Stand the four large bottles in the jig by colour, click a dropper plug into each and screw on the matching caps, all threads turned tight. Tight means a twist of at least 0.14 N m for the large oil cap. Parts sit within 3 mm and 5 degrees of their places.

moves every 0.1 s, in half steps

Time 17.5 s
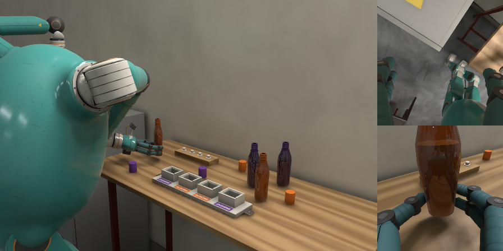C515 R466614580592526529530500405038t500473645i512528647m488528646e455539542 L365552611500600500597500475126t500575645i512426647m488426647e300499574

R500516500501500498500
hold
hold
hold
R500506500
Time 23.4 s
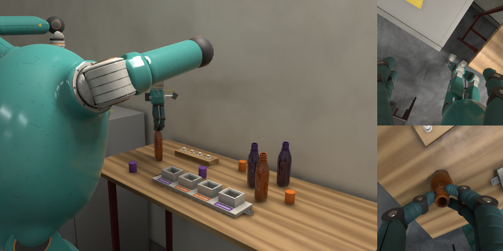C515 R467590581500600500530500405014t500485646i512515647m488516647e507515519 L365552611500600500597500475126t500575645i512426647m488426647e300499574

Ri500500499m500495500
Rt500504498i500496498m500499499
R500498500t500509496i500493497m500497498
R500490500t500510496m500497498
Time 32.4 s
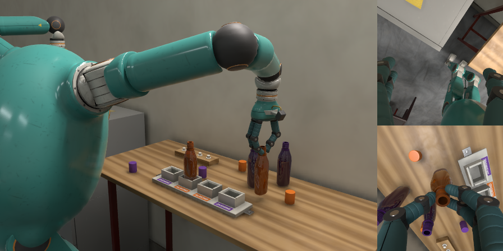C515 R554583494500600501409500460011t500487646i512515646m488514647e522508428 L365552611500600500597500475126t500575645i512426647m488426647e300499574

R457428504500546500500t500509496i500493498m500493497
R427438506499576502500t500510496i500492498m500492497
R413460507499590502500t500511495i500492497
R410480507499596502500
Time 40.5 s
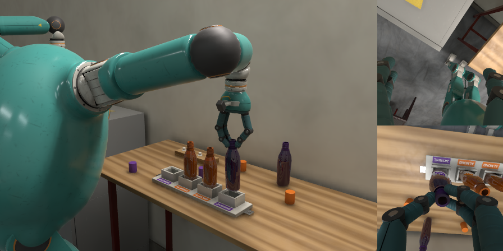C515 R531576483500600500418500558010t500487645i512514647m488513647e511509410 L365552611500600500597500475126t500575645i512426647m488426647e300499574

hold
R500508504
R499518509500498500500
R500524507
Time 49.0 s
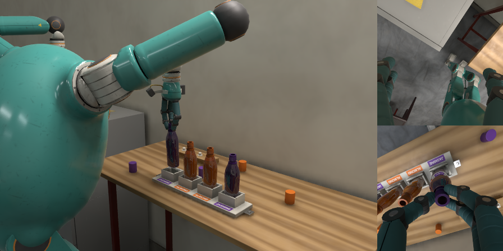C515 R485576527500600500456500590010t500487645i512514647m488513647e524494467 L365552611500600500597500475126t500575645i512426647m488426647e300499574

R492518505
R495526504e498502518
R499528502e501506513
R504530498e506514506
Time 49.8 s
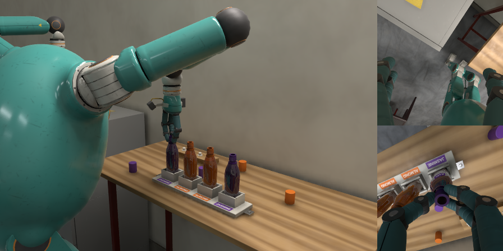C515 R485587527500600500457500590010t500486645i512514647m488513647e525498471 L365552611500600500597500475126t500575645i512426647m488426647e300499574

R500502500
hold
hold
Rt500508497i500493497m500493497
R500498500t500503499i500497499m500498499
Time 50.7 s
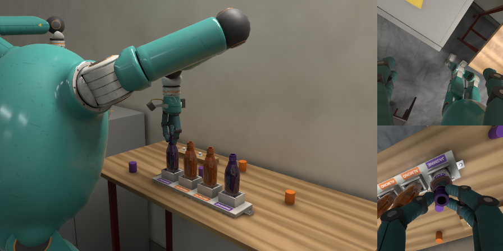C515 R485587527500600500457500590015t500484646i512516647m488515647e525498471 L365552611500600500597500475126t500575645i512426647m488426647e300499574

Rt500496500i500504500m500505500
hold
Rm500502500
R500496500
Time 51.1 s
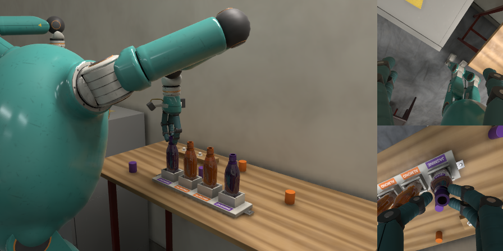C515 R485587527500600500457500590023t500480646i512520647m488519647e525498471 L365552611500600500597500475126t500575645i512426647m488426647e300499574

R500486500
R501476506500498500500i500499500
R504472524500492500500
R507482549500486500500
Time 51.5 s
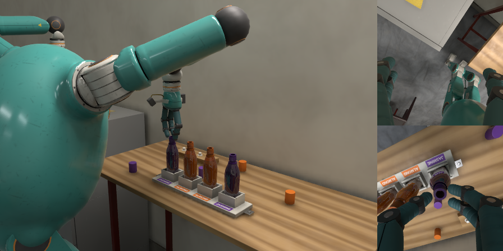C515 R485583529500600500455500589023t500480646i512519647m488519647e525497471 L365552611500600500597500475126t500575645i512426647m488426647e300499574

R509506576500478500500
R511528595500472500500e488520582
R514538601500470500500e485528587
R514540601500470500500e483536584 Le500500500
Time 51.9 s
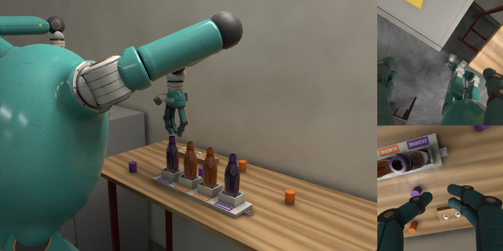C515 R488587547500600500439500579022t500480646i512519647m488519647e522500487 L365552611500600500597500475126t500575645i512426647m488426647e300499574

R512542600500470500500e479542582
R511542599501470498500e474544578
R512542597503470499500e472550574
R514540598503470499500e467552571
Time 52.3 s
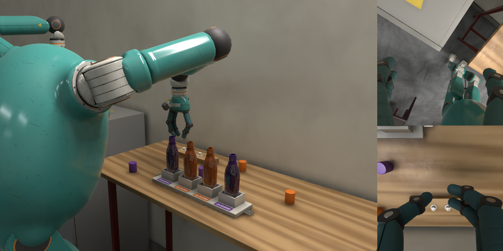C515 R490596569500600500423500563022t500480646i512519647m488519647e517510504 L365552611500600500597500475126t500575645i512426647m488426647e300499574

R514544598500470500500e459556573
R511542595503472499500e453556570
R510542582503476499500e455558559
R508534562503480499500e461548546
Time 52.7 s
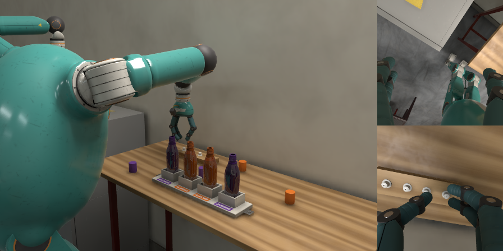C515 R493605588500600500411500546022t500480646i512519647m488519647e508523519 L365552611500600500597500475126t500575645i512426647m488426647e300499574

R505530536501488498500e473532528
R505518518e484516514
R503510507
hold
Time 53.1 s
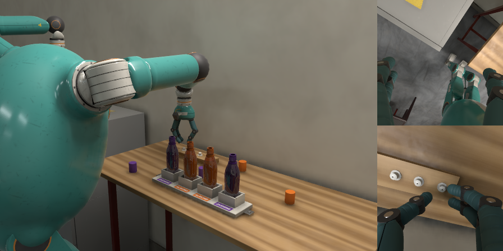C515 R494609594500600500409500542022t500480646i512519647m488519647e504527523 L365551611500600500597500475126t500575645i512426647m488426647e300498574

R498502499500498500500
hold
hold
R502508501
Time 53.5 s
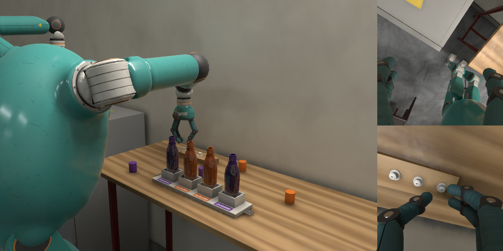C515 R494609594500600500409500541022t500480646i512519647m488519647e504527523 L365552611500600500597500475126t500575645i512426647m488426647e300499574

R502518504
R502530504
R502534501t500505500i500496500m500496500
R500530500t500506500i500495500m500495500
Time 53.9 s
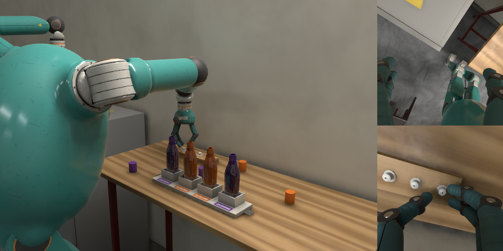C515 R494615594500600500409500541021t500480646i512518647m488519647e503531524 L365552611500600500597500475126t500575645i512426647m488426647e300499574

R500522500i500495500m500495500
Rt500506500i500495500m500495500
Ri500495500m500495500
R500502500t500503499i500497499m500497499
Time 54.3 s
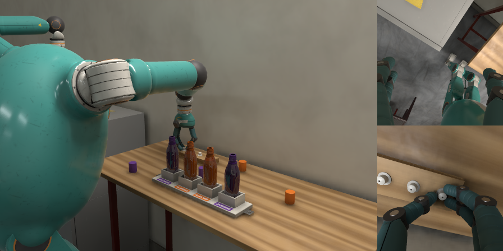C515 R494617594500600500409500541008t500487646i512512647m488513647e502533524 L365552611500600500597500475126t500575645i512426647m488426647e300499574

Rt500508497i500493498m500494498
Rt500513494i500490496m500491496
Ri500490496m500491496
Rt500511495
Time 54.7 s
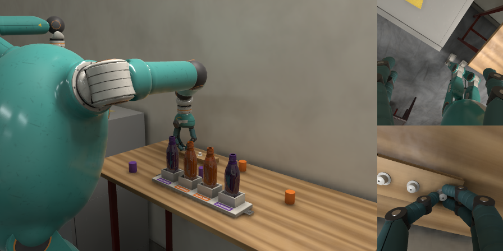C515 R494617594500600500409500541003t500491644i512511647m488511646e502533524 L365552611500600500597500475126t500575645i512426647m488426647e300499574

hold
hold
hold
R500492500
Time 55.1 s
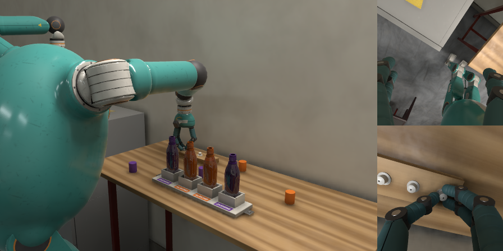C515 R494617594500600500409500541003t500491644i512511647m488511646e502533524 L365552611500600500597500475126t500575645i512426647m488426647e300499574

R500478496
R498458480501500503500e524462480
R496444462502500504500e541444462
R494440435503500507500
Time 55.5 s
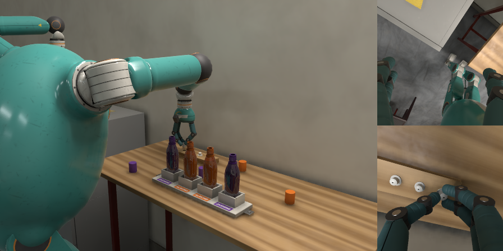C515 R494610590499600501409499541001t500492644i512511647m488509645e507526520 L365552611500600500597500475126t500575645i512426647m488426647e300499574

R491440416504500509500
R492442408504500512500
R490444404504500512500e553450408
R490444404502500511500
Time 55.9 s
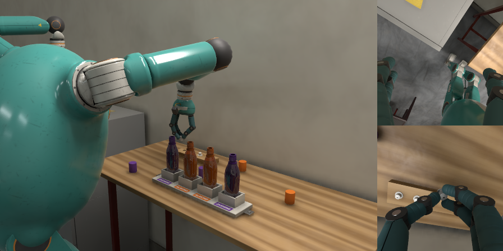C515 R491597571492600505409491540001t500492644i512511647m488509645e520515501 L365552611500600500597500475126t500575645i512426647m488426647e300499574

R490444404502500511500m500494498
R490446404502500508500
R490446404501500506500
R489444405e514464407
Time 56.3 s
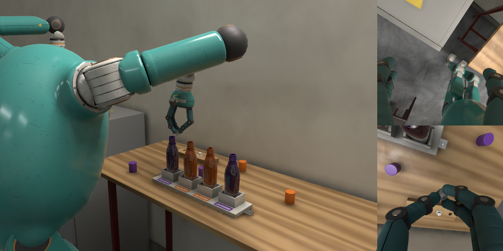C515 R489585551487599507410485540001t500492644i512511647m488509645e527507480 L365552611500600500597500475126t500575645i512426647m488426647e300499574

R489446405e504466411
R490454415e500470417
R491466428
R493478451
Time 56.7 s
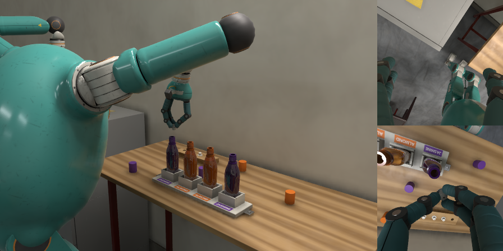C515 R487575532486599507410484540001t500492644i512511647m488509645e527501462 L365552611500600500597500475126t500575645i512426647m488426647e300499574

R498492470
R499500487
R499500497499500502500
hold
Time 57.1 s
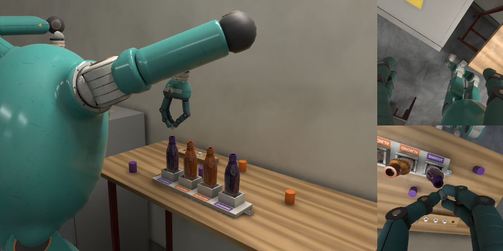C515 R486574528486599507410484540001t500492644i512511647m488509645e527501458 L365552611500600500597500475126t500575645i512426647m488426647e300499574

hold
R500512496499500502500
R500522493498500503500
R502528494500500504500
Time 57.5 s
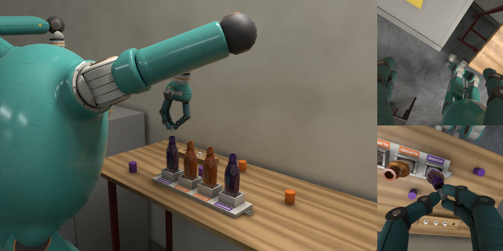C515 R486576527484599506410483541001t500492644i512511647m488509645e527502458 L365552611500600500597500475126t500575645i512426647m488426647e300499574

R500528496500500504500
R500526496500500504500
R500522500500500504500
R502522501
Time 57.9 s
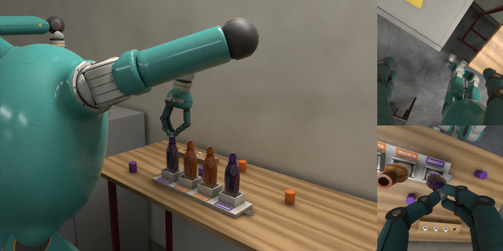C515 R486582527481598506411480541001t500492644i512511647m488509645e528505458 L365552611500600500597500475126t500575645i512426647m488426647e300499574

R500522500m500495499
R501530498m500493498
R501536498
R501536498497500501500
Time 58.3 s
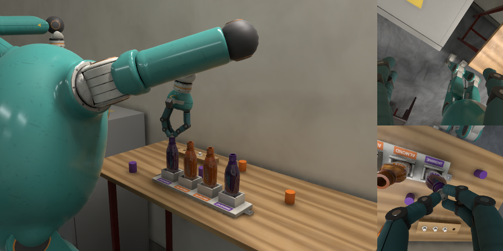C515 R486582527481598507411479540000t500493643i512512647m488510644e529505458 L365552610500600500597500475126t500575645i512426647m488426647e300499575

R503502502500500500500
hold
hold
R498504499
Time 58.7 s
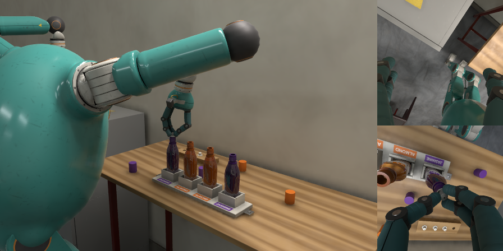C515 R486582528480598508411479540000t500493643i512512647m488509645e529506457 L365552611500600500597500475126t500575645i512426647m488426647e300499574

hold
hold
R500502500i500490496m500494498
R500500500498498499500t500504498i500496498m500497499
R499500502500484500500t500499500i500501500m500501500
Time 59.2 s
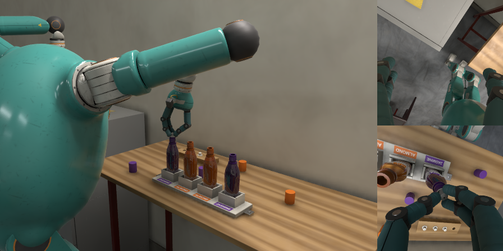C515 R486582527480598507411479540001t500493643i512512647m488509645e529506457 L365552611500600500597500475126t500575645i512426647m488426647e300499574

R501500503500466500500t500498500i500502500m500502500
R501498503500454500500t500497500i500503500m500503500
R501498503500448500500t500496500i500504500m500504500e499500523
R501498503500440500500t500492501i500506500m500508501
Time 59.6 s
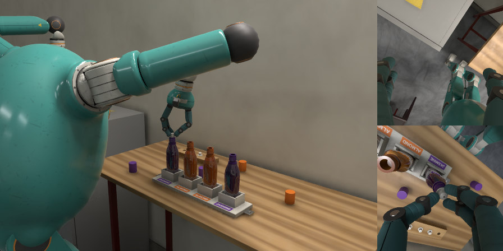C515 R486582528479598501403479510007t500490643i512515647m488512645e529506461 L365552611500600500597500475126t500575645i512426647m488426647e300499574

R499498502500440500500t500492501
R499500502500460500500t500493502
Rt500496501i500501499
hold
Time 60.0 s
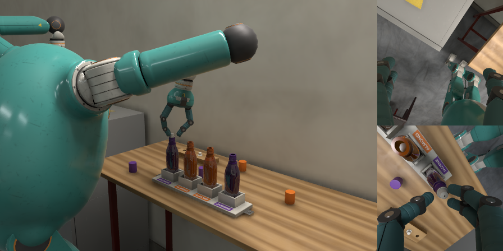C515 R486581528480598495404479482020t500481645i512519647m488518646e529507465 L365552611500600500597500475126t500575645i512426647m488426647e300498575

hold
R500490500t500499500
R501478503
R504470519499500497500
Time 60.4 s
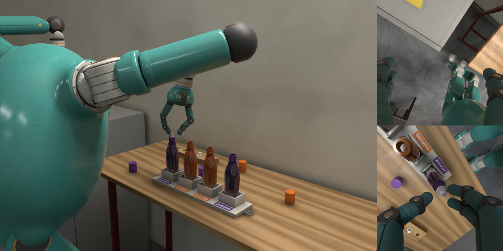C515 R486579528480598495404479482022t500480645i512519646m488518646e529506464 L365552611500600500597500475126t500575645i512426647m488426647e300498574

R509474539500500493500
R517496567503500488500e490490560
R523520590505500484500e486502581
R525534599503500483500e485510587
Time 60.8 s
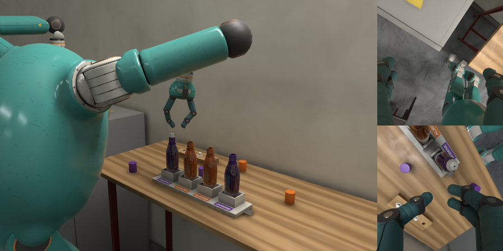C515 R490578541488599497403487482022t500480645i512519646m488518646e527505476 L365552611500600500597500475126t500575645i512426647m488426647e300498575

R525538599503500483500e478514590
R527538600505500484500
R527538600504500486500
R526542597504500490500
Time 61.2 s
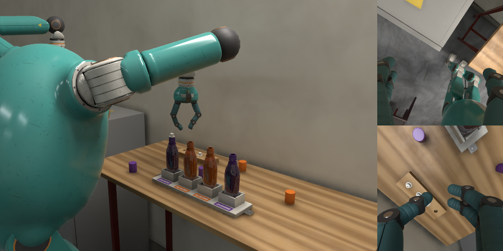C515 R496586563499600498402498481022t500480645i512519646m488518646e522510495 L365552611500600500597500475126t500575645i512426647m488426647e300499574

R527546595
R526556590e464546572
R523566580
R516570557
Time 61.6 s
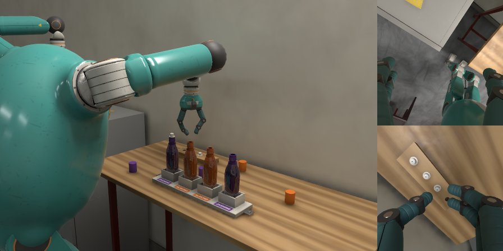C515 R501598582500600499402500481022t500480645i512519646m488518646e514520511 L365552611500600500597500475126t500575645i512426647m488426647e300499574

R511568535
R506554516
R501536506
R502516501
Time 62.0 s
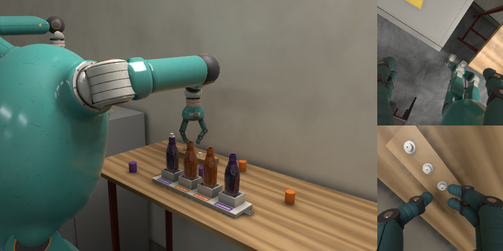C515 R503609587500600499402500481022t500480645i512519646m488518646e511528516 L365552611500600500597500475126t500575645i512426647m488426647e300499574

hold
hold
hold
R498508499
R498518499
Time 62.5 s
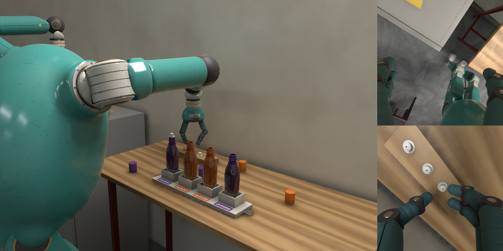C515 R503610587501600500402500481022t500480645i512519646m488518646e511529516 L365552611500600500597500475126t500575645i512426647m488426647e300499574

R498530499
R500534500t500504500i500497500m500497500e494514506
R500530500i500496500m500496500
R499520502t500504500
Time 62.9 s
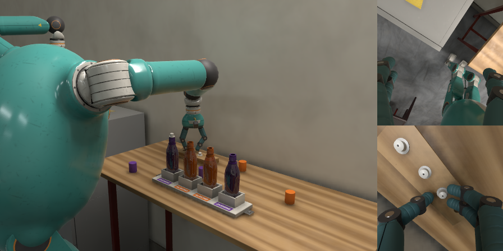C515 R503616587500600500402500481017t500483645i512517646m488517646e510532517 L365552611500600500597500475126t500575645i512426647m488426647e300499574

Rt500504500i500496500m500496500
Rt500504500i500496500m500496500
Rt500504500i500496500m500496500
Rt500504500i500496500m500496500
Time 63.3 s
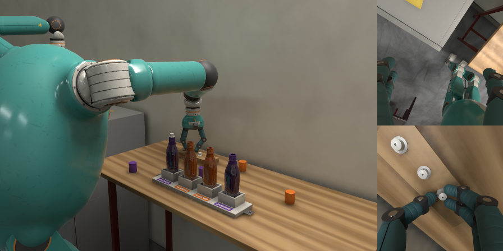C515 R503617587501600500402501481009t500486645i512513646m488512646e510533517 L365552611500600500597500475126t500575645i512426647m488426647e300499574

Rt500503499i500498500m500499500
Rt500508497i500495498m500495498
Rt500511495i500492497m500492497
Rt500511495i500492497m500492497
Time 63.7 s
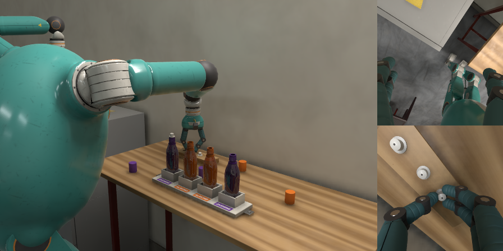C515 R502618587500600500402500481004t500490644i512511646m488510646e510533517 L365552611500600500597500475126t500575645i512426647m488426647e300499574

Ri500491497m500491497
R501490498m500491496
R500476496i500491496
R501456477501500503500t500509496m500491496 L500500500
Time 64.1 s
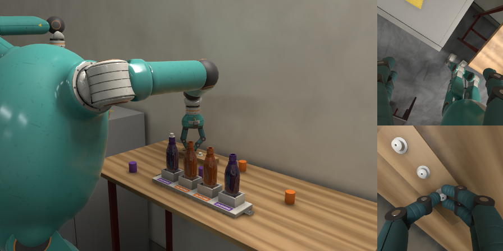C515 R502615586500600500402500481000t500493643i512509646m488510646e511532516 L365552611500600500597500475126t500575645i512426647m488426647e300499574

R499444452498500506500i500493497
R499438426499500509500
R498440409498500511500t500508497e551446419
R499442400498500511500
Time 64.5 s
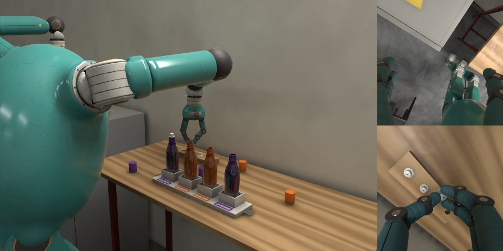C515 R502603572495600500402495481000t500493643i512509646m488509645e521522502 L365552611500600500597500475126t500575645i512426647m488426647e300499574

R499444397495500511500
R500446396495500511500
R499446397497500512500
R499446397e519462396
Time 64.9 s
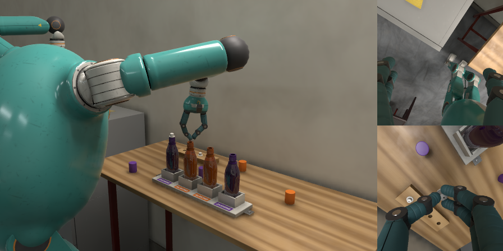C515 R501591550487599498403487481000t500493644i512509646m488509646e528514481 L365552611500600500597500475126t500575645i512426647m488426647e300499574

R499444397497500505500
R497444396
R498448399498500503500
R498454406t500507497i500494498m500493498
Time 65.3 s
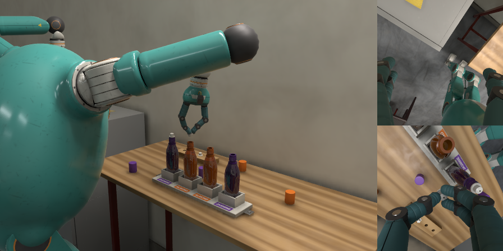C515 R501579528485599498403485482000t500493644i512509646m488509646e529507458 L365552611500600500597500475126t500575645i512426647m488426647e300499574

R497464418
R499478442
R500492467
R500500486t500506498i500494498m500494498
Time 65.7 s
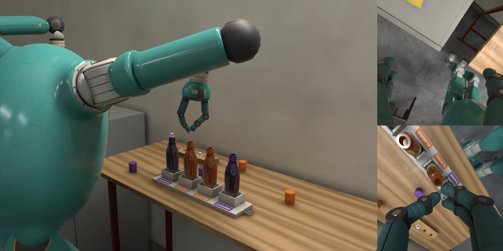C515 R500574515485599497403484482000t500492644i512509646m488509646e527505444 L365552611500600500597500475126t500575645i512426647m488426647e300499574

Rt500505498i500495498
Rt500504498i500496498m500495498
Rt500503499i500497499m500496499
Rt500501500i500498499m500498499
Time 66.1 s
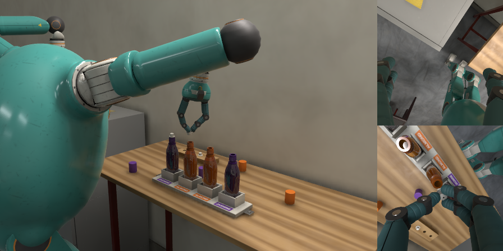C515 R500574514484599497403484482000t500492644i512509646m488509646e527505444 L365552611500600500597500475126t500575645i512426647m488426647e300499574

R504510498i500499499
R506520494502500501500t500501500
R506526494t500501500i500499500
R504526493501500503500
